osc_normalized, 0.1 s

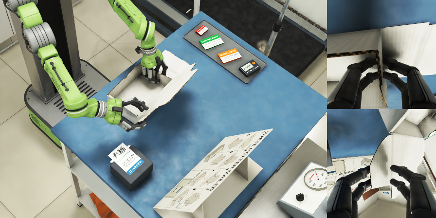R 686 -160 161, 59 69 -41, -61 72 33, 40, tips 18 -28 147, 18 28 147, -18 28 147, -18 -28 147. L 541 85 20, 32 0 -95, 3 100 1, 0, tips 19 7 140, 18 -6 143, -18 -6 140, -18 8 140. Base. Camera 1257 -805 1581, -32 43 -84, 73 68 7

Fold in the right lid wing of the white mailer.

[-0.025, 0.015, 0.011, -0.081, -0.004, -0.139, 0.36, 0.000, 0.000, 0.000, 0.000, 0.000, 0.000, 0.000, 0.000, 0.000, 0.000, 0.000, 0.000, -0.002, 0.002, 0.001, 0.000, 0.000, 0.000, 1.00, 0.000, 0.000, 0.000, 0.000, 0.000, 0.000, 0.000, 0.000, 0.000, 0.000, 0.000, 0.000, 0.000, 0.000, 0.000]
